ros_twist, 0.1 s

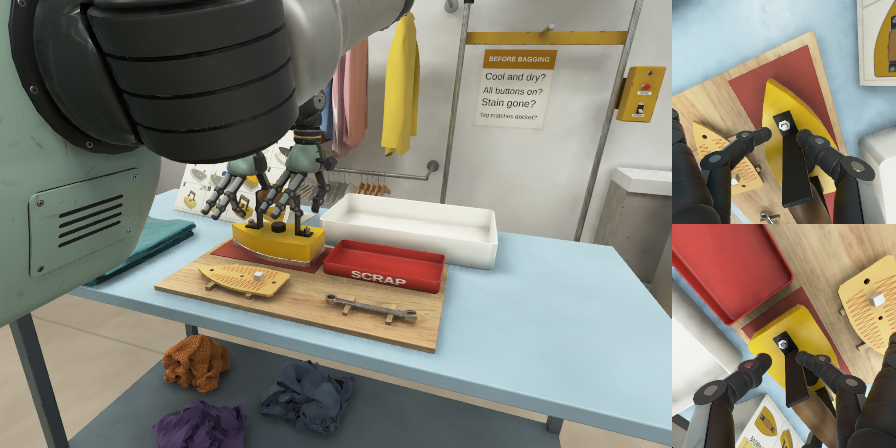R 617 -93 138, -1 0 -100, -86 50 0, 25, tips 0 -22 145, 23 102 129, 0 21 147, -23 102 129. L 621 56 117, 0 -1 -100, 88 -47 0, 26, tips 0 23 145, 23 -102 129, 0 -21 146, -23 -102 129. Base. Camera -168 -405 417, 89 28 -35, 31 -95 3

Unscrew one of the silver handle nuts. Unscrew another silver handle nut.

right_twist: {linear: {x: 0.007, y: 0.013, z: -0.092}, angular: {x: 0.00, y: 0.01, z: -0.13}}
right_gripper: {position: 0.026}
right_thumb: {thumb_x: 0.000, thumb_y: 0.000, thumb_z: 0.000}
right_index: {index_x: 0.000, index_y: 0.000, index_z: 0.000}
right_middle: {middle_x: 0.000, middle_y: 0.000, middle_z: 0.000}
right_ring: {ring_x: 0.000, ring_y: 0.000, ring_z: 0.000}
left_twist: {linear: {x: -0.003, y: -0.001, z: -0.065}, angular: {x: 0.00, y: 0.00, z: 0.00}}
left_gripper: {position: 0.026}
left_thumb: {thumb_x: 0.000, thumb_y: 0.000, thumb_z: 0.000}
left_index: {index_x: 0.000, index_y: 0.000, index_z: 0.000}
left_middle: {middle_x: 0.000, middle_y: 0.000, middle_z: 0.000}
left_ring: {ring_x: 0.000, ring_y: 0.000, ring_z: 0.000}
cmd_vel: {linear: {x: 0.000, y: 0.000}, angular: {z: 0.00}}
